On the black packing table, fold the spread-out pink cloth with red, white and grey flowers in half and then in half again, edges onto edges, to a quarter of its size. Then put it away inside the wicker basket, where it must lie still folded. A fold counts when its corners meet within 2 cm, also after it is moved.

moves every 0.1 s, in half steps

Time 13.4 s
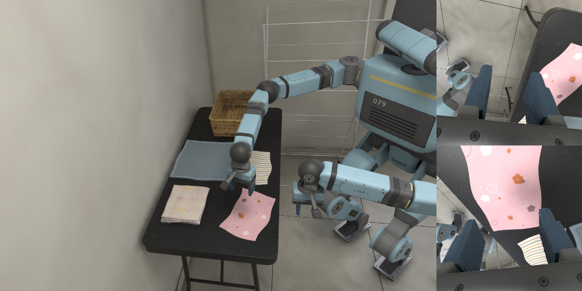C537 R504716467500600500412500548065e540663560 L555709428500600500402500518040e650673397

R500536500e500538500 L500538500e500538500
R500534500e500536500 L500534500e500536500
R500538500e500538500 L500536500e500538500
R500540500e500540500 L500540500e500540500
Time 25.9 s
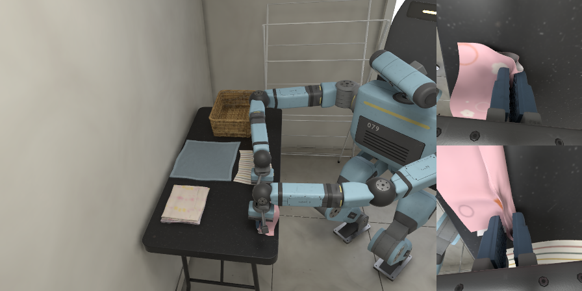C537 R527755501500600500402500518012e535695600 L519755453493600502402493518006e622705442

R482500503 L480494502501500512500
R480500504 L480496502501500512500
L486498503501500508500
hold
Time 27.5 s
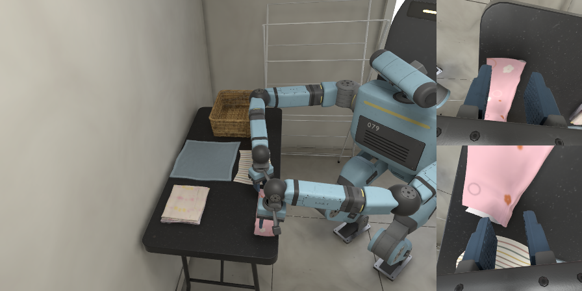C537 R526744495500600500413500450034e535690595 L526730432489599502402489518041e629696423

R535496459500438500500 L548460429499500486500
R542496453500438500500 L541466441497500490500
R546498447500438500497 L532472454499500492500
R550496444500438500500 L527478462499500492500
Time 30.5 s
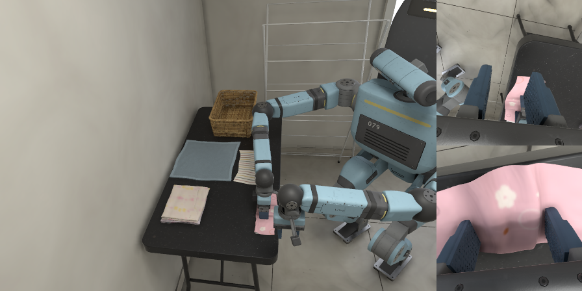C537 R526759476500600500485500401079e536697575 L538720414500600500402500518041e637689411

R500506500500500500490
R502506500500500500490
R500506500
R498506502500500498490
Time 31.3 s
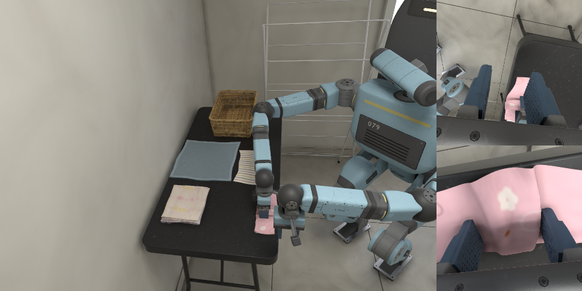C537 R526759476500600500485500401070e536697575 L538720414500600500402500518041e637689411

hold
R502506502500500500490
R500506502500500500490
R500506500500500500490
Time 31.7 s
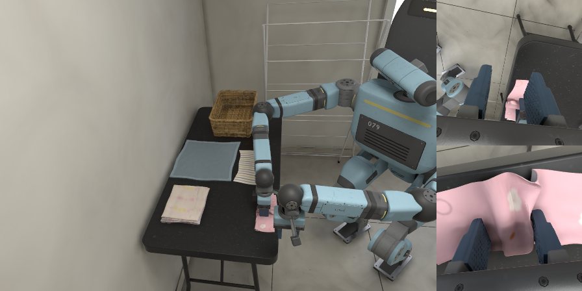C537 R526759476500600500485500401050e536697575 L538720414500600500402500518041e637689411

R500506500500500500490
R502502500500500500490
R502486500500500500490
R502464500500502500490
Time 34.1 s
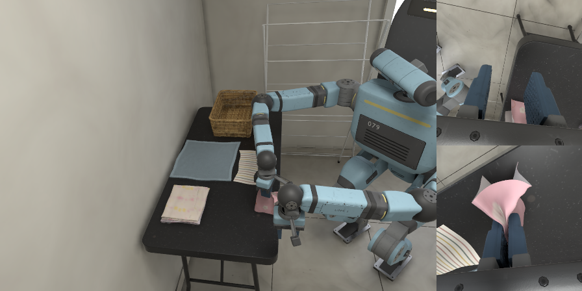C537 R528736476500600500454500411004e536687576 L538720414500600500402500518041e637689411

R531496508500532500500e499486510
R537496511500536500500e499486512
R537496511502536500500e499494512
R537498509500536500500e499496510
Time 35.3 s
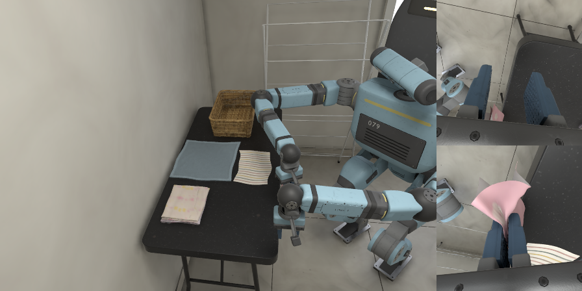C537 R552735482500600500404500472004e535684581 L538720414500600500402500518041e637688411

R528520506500536500500
R524534504502536500500
R518548501500536500500
R504562502500534500500
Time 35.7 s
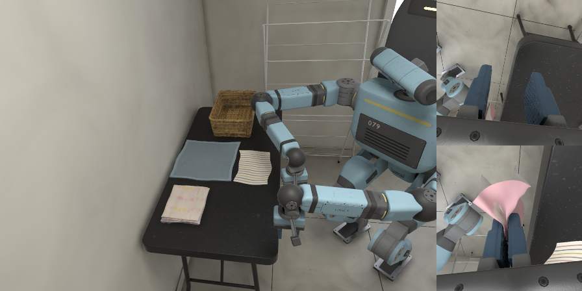C537 R557740483500600500400500497004e535688581 L538720414500600500402500518041e637688411

R486564505500532500500e500528504
R459546507500522500500e499514510
R437522511500512500500
R427506514
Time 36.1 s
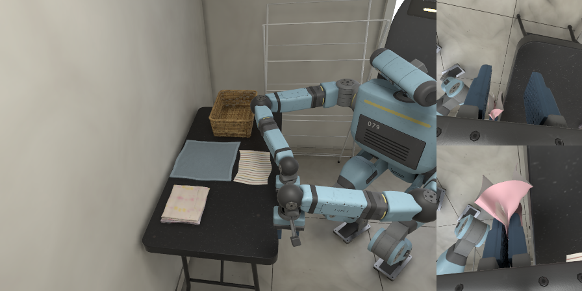C537 R549752485500600500402500518004e535692583 L538720414500600500402500518041e637689411

R425502514
R425502514
R425502514
R425500514
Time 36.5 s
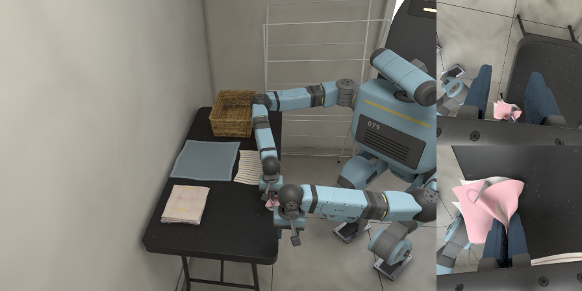C537 R532753488500600500402500518004e535692587 L538720414500600500402500518041e637689411

R427500512
R433502511
R441502511500500500526
R453500508
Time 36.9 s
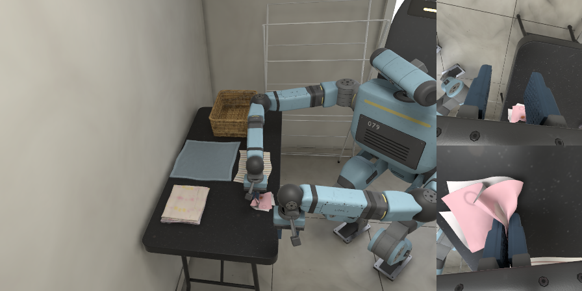C537 R517753491501600500402501518004e535693588 L538720414500600500402500518041e637689411

R465498505500500502540
R467500506500500502540
R463500507500500500522
R459500507
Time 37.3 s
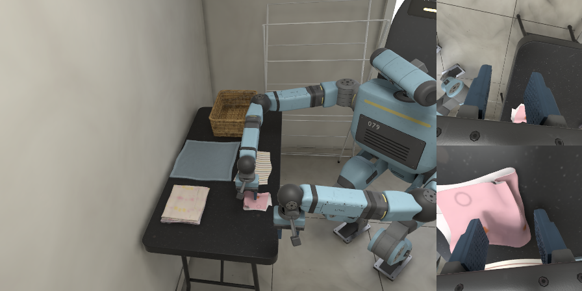C537 R510753492500600500402500518055e535693588 L538720414500600500402500518041e637689411

R459498507
R461492507
R467488508
R482490505
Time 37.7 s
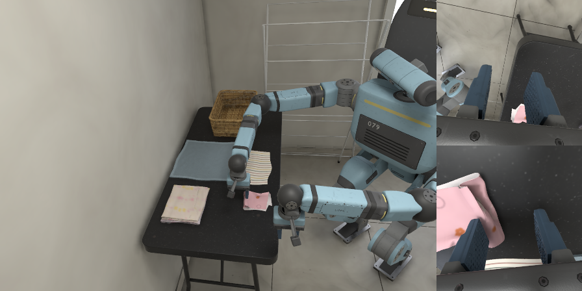C537 R501751494501600500402500518055e535693587 L538720414500600500402500518041e637689411

hold
hold
hold
R502476498500482500500
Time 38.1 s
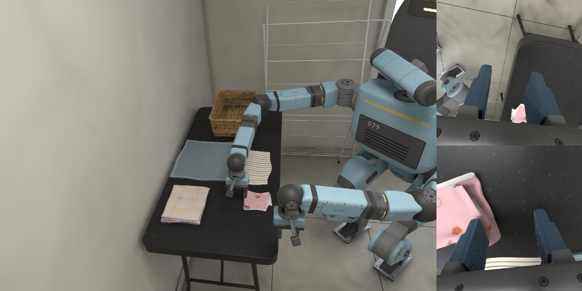C537 R500750494500600500401500516055e535693587 L538720414500600500402500518041e637689411

R504454498500460500500
R518458495500448500500
R533476492500442500500
R543488489500438500500e500488506
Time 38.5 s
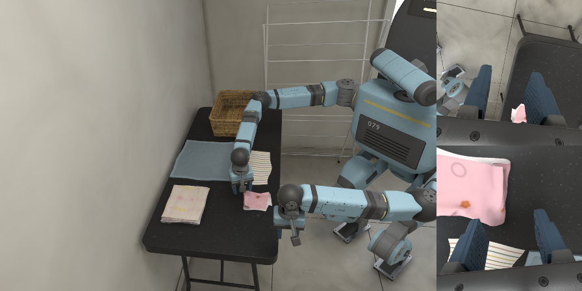C537 R505743493500600500403500475055e535689588 L538720414500600500402500518041e637689411

R551494490500436500503e502488504
R553496488500436500500
R553498488500436500500
R555500486500436500500
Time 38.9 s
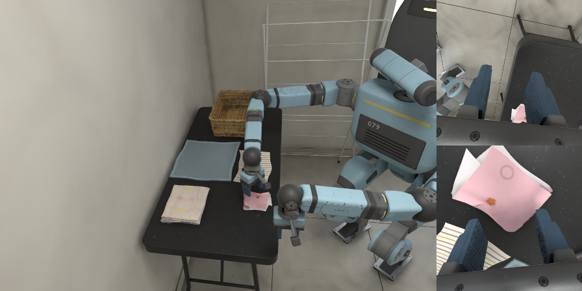C537 R517742490499600500427500431058e535688588 L538720414501600500402500518041e637689411

R555500486500436498500
R553500488500438498500
R551502488500440500500
R547500490500448500500
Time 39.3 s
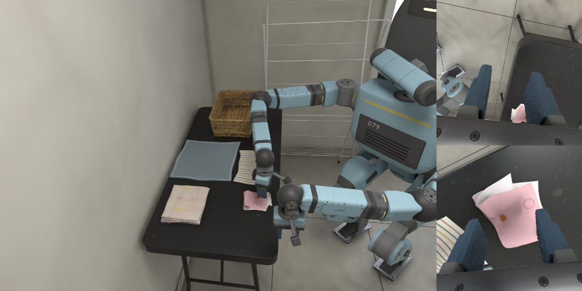C537 R528742487500600500462500407058e535688587 L538720414500600500402500518041e637689411

R539500491500458498500
R522500496500474498500
R506502498500492500500
hold
R500500500
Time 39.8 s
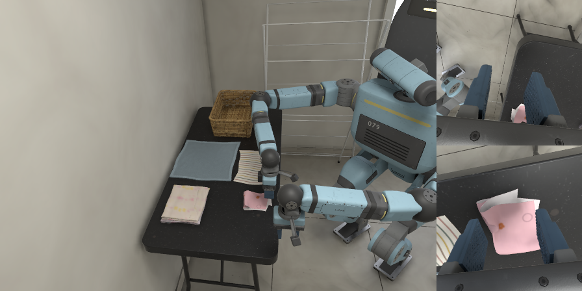C537 R533742486500600500482500402058e535689586 L538720414500600500402500518041e637689411

R498502502
R481518509
R463534513
R459542515
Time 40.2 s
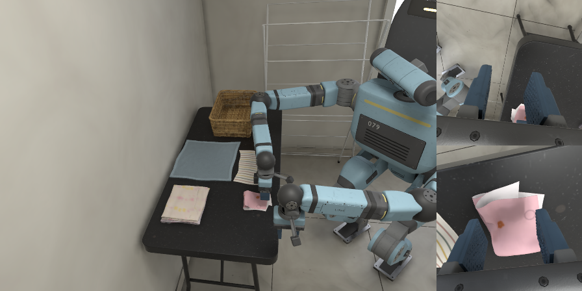C537 R528747488500600500482500402058e535690587 L538720414500600500402500518041e637689411

R463540515
R475536510
R488532505e500506500
R496526502
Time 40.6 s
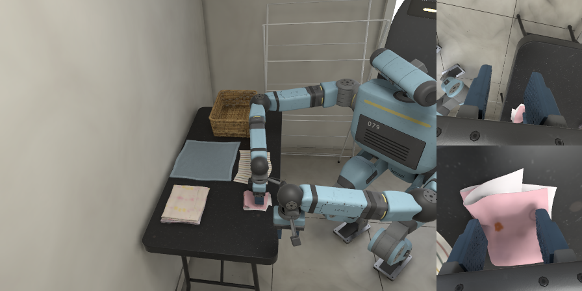C537 R523755490500600500482500402058e535694589 L538720414500600500402500518041e637689411

R498520500
R500510500
hold
hold
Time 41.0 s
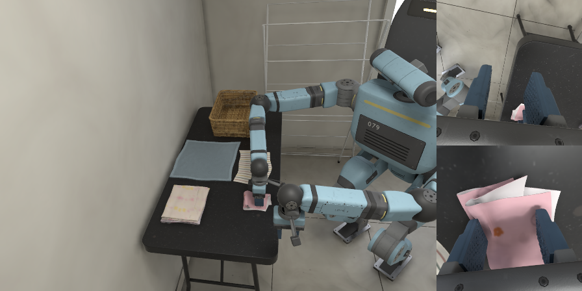C537 R523757490500600500482500402058e535694588 L538720414500600500402500518041e637689411

R502482502
R506464504500500500493
R519464514
R532478523500500500486
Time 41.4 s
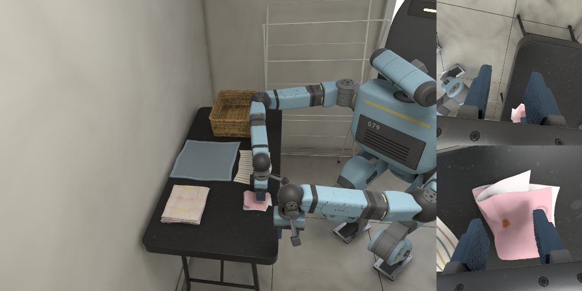C537 R526751492500600500482500402044e535692591 L538720414500600500402500518041e637689411

R534494525
R529500520
R517502511
hold
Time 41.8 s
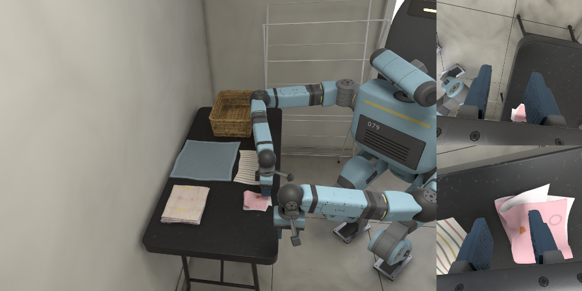C537 R531750496500600500482500402044e535691595 L538720414500600500402500518041e637689411

hold
hold
R502518502500500500495
R504534502500500500493
R504536502
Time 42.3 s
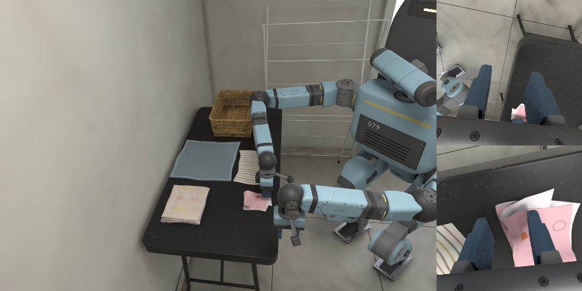C537 R531754496500600500482500402037e535693595 L538720414500600500402500518041e637689411

R502526502500500500491
R502514502
R502504500500500500490
R500500500
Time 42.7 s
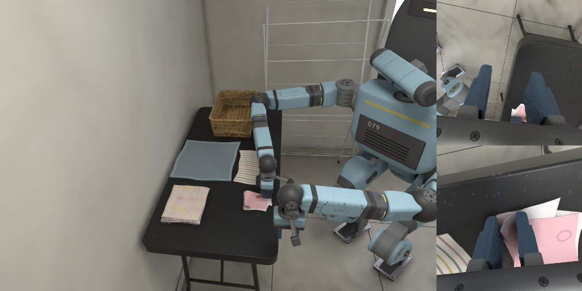C537 R532758497500600500482500402018e535695595 L538720414500600500402500518041e637689411

R500500500500500500491
hold
R500500500500500500495
hold
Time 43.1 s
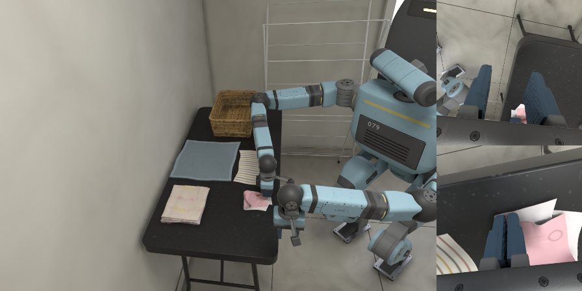C537 R532758497500600500482500402002e535695595 L538720414500600500402500518041e637689411

hold
hold
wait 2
R498496500
R492480499
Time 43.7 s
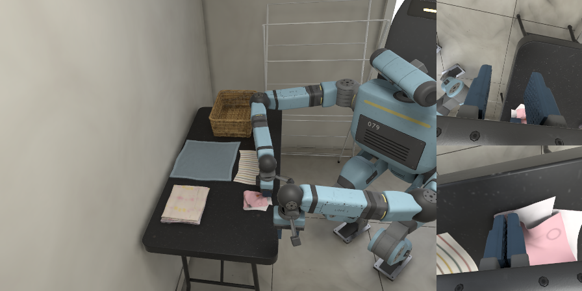C537 R532758497500600500482500402002e535695595 L538720414500600500402500518041e637689411

R486462497
R481444492500496500500
R477434488500492500500
R477430484500484500500
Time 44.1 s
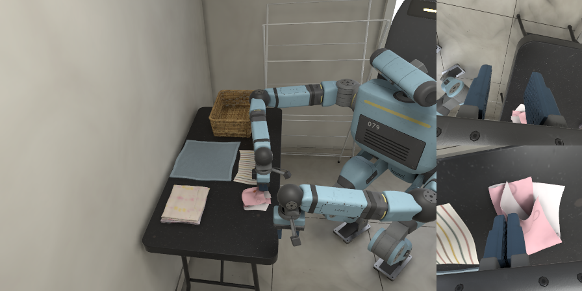C537 R528746495500600500485500401002e535690595 L538720414500600500402500518041e637689411

R475432480500476500500e500464478
R476432476500472500500
R478432472500470500500
R478434472500466500500
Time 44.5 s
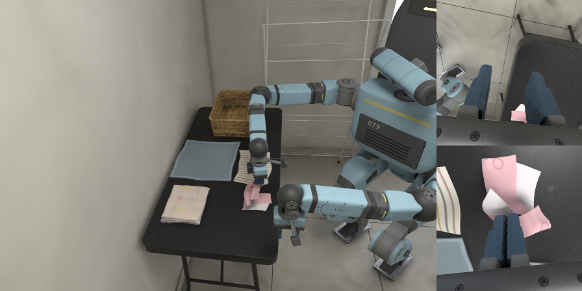C537 R522729489500600500509500400002e535683589 L538720414500600500402500518041e637688411

R478434470500464500500
R482440469500466500500
R485444467500466502500
R487450467500464502500
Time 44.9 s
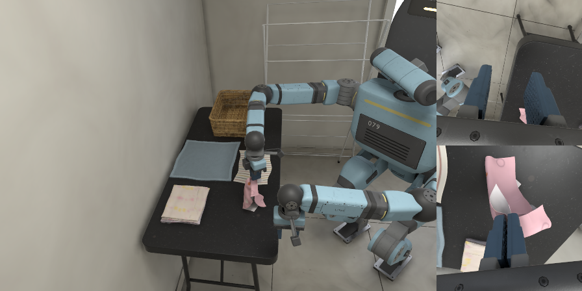C537 R518717483500600500532500405002e536678581 L538720414500600500402500518041e637689411

R491454465500464500500
R493462461500464500500
R495466461500464500500
R497468460500466500500
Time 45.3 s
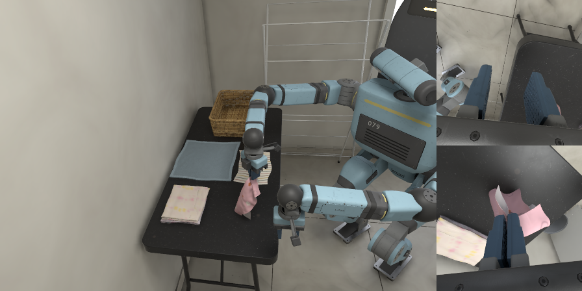C537 R516708475500600500557500418002e537674572 L538720414500600500402500518041e637689411

R497468460500466500500
R497468460500464502500
R497470460500464502500
R497470462500466500500
